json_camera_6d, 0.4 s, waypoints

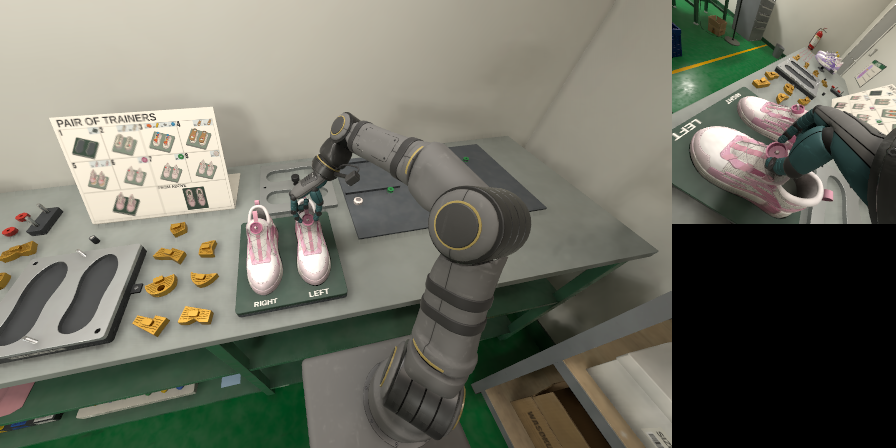R -70 -14 597, 3 80 59, -98 12 -12, 15, tips 13 19 104, 12 56 106, 6 37 56. Base. Head -12 48. Camera 1390, 0 -67 -74
{"arm": {"position": [-0.070, -0.014, 0.597], "rotation": [0.174, 0.582, -0.794, -0.984, 0.125, -0.124], "gripper": 0.015, "thumb": [0.013, 0.019, 0.104], "index": [0.012, 0.056, 0.106], "middle": [0.006, 0.037, 0.056]}, "base": [0.000, 0.000, 0.000], "head": [-0.209, 0.839]}

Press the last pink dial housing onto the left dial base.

{"arm": {"position": [-0.070, -0.014, 0.602], "rotation": [0.174, 0.583, -0.794, -0.984, 0.125, -0.124], "gripper": 0.000, "thumb": [0.013, 0.023, 0.103], "index": [0.013, 0.052, 0.105], "middle": [0.006, 0.037, 0.056]}, "base": [0.000, 0.000, 0.000], "head": [-0.209, 0.839]}
